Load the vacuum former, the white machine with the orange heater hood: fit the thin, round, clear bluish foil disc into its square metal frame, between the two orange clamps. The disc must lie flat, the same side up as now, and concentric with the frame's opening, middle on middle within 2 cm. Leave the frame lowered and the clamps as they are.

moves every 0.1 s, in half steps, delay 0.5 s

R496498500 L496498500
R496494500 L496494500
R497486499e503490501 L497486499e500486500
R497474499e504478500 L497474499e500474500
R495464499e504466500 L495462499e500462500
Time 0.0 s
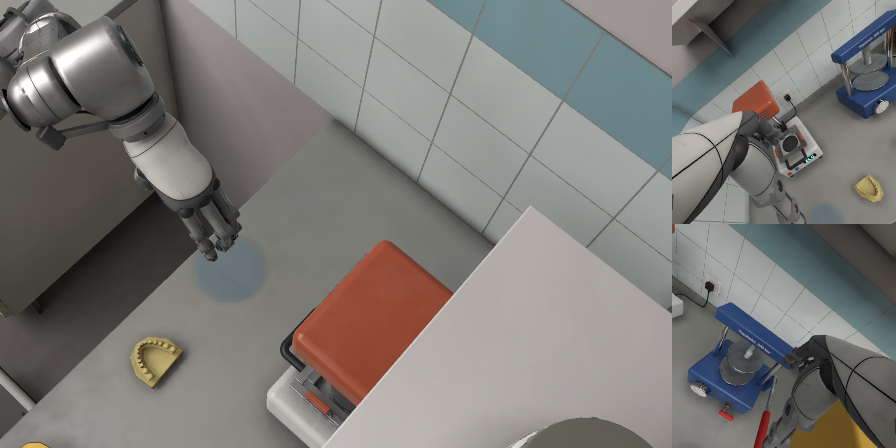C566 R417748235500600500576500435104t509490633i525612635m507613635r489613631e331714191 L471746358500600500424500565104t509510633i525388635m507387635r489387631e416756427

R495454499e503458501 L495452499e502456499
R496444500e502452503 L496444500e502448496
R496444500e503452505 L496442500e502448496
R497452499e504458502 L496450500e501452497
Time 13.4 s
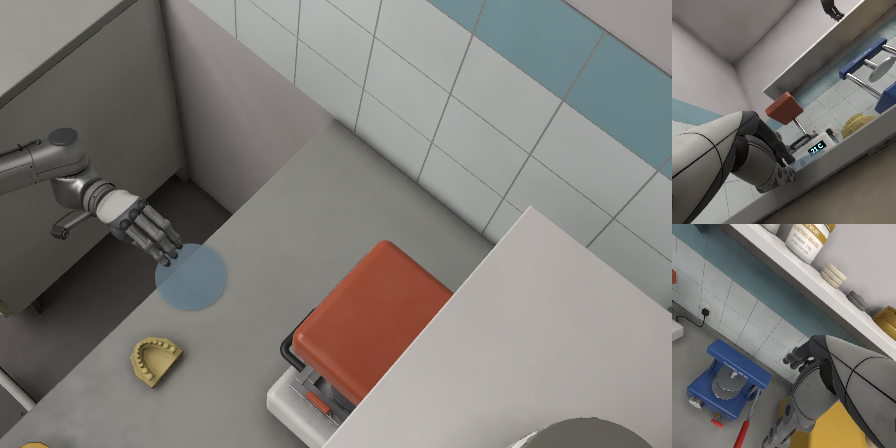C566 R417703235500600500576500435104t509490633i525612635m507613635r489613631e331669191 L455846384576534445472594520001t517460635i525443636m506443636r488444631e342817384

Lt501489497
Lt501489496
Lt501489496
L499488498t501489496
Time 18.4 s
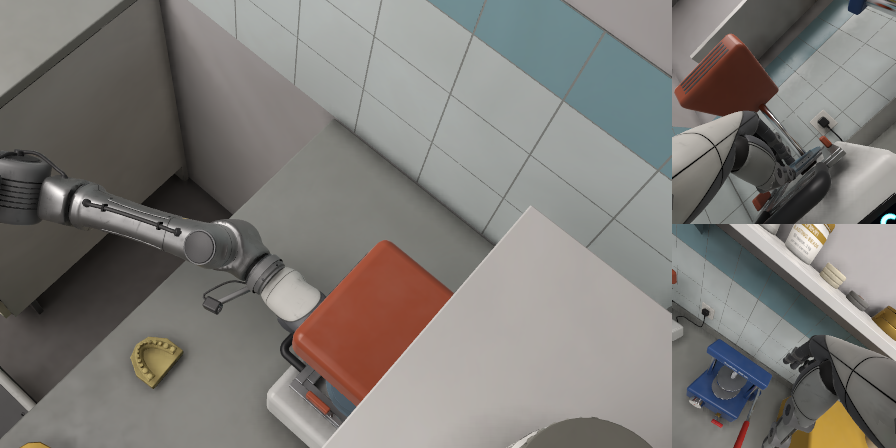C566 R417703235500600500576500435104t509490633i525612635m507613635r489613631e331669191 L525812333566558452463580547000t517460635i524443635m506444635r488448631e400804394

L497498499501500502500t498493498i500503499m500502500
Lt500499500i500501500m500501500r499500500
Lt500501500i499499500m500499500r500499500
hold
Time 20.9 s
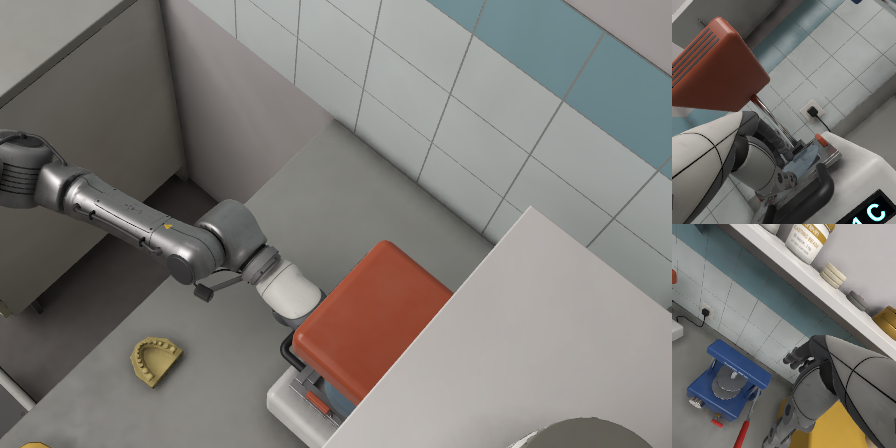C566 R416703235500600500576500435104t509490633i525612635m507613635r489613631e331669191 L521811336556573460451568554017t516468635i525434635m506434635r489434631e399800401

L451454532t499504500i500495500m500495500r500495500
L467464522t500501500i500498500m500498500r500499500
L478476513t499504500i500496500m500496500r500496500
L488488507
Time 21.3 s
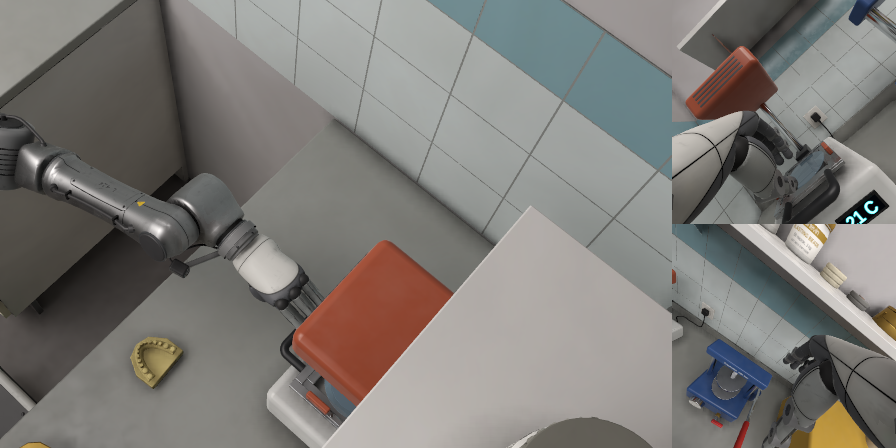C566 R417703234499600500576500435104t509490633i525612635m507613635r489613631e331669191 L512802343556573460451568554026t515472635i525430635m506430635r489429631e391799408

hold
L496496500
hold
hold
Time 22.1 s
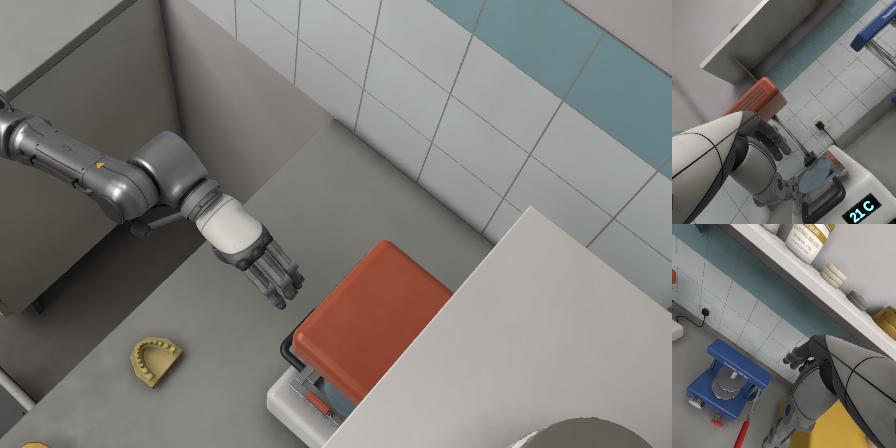C566 R417703235500600500576500435104t509490633i525612635m507613635r489613631e331669191 L500791351556573460451568554038t514476634i525423635m506423635r489422631e382794417

hold
hold
hold
hold
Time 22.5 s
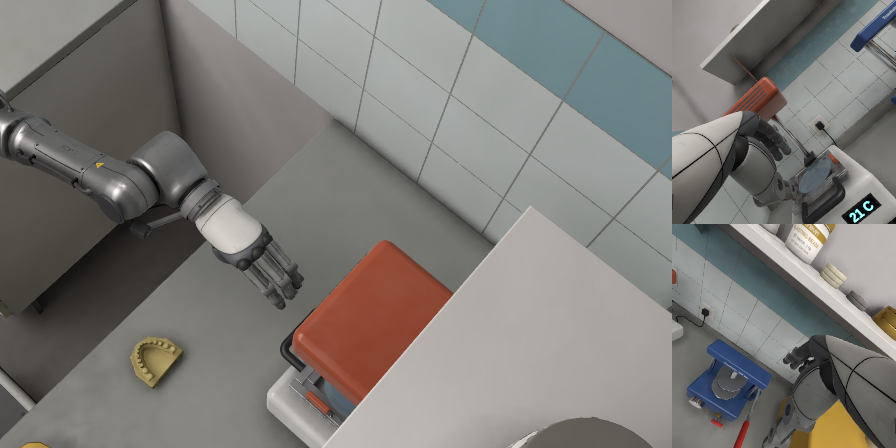C566 R417703235500600500576500435104t509490633i525612635m507613635r489613631e331669191 L500791351556573460451568554038t514477634i525423635m506423635r489422631e382794417

hold
hold
hold
hold
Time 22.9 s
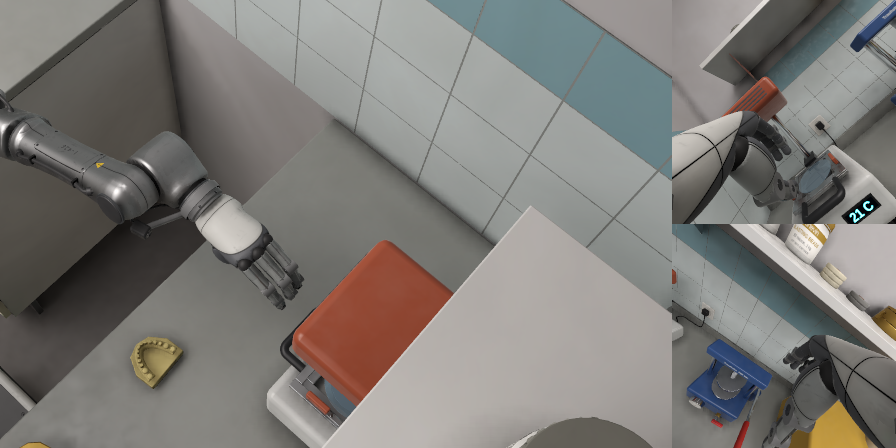C566 R417703235500600500576500435104t509490633i525612635m507613635r489613631e331669191 L500791351556573460451568554038t514477634i525423635m506423635r489422631e382794417

done
